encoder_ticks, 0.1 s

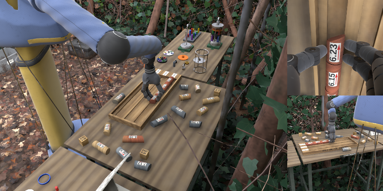R joints 71 44 -105 109 -68 -30 2, 627 -242 42, 11 -6 -99, -86 49 -12, 31, tips 0 -27 176, 15 26 178, -15 26 178. Torso joints 866. Base. Camera 605 -1410 953, -3 79 -61, 100 1 -4
2852,2549,856,3293,1278,1712,2076,31,0,-27,176,15,26,178,-15,26,178,866,0,0,2048

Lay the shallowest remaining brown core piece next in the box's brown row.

2856,2550,858,3300,1271,1714,2083,35,0,-28,176,15,29,178,-15,29,178,866,0,0,2048
